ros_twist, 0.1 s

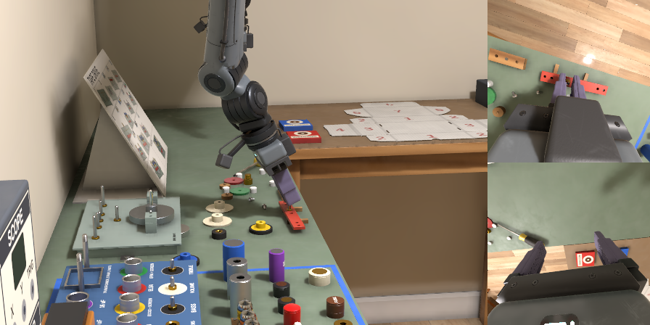R 138 -223 180, 1 3 -100, 6 -100 -3, 94. L 70 335 44, -42 -6 -91, -13 99 0, 14. Base. Camera 267 1793 526, -7 -96 -27, -100 8 -2

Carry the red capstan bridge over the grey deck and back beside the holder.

right_twist: {linear: {x: 0.000, y: 0.000, z: 0.000}, angular: {x: 0.00, y: 0.00, z: 0.00}}
right_gripper: {position: 0.094}
left_twist: {linear: {x: 0.000, y: 0.000, z: 0.000}, angular: {x: 0.00, y: 0.00, z: 0.00}}
left_gripper: {position: 0.022}
cmd_vel: {linear: {x: 0.000, y: 0.000}, angular: {z: 0.00}}
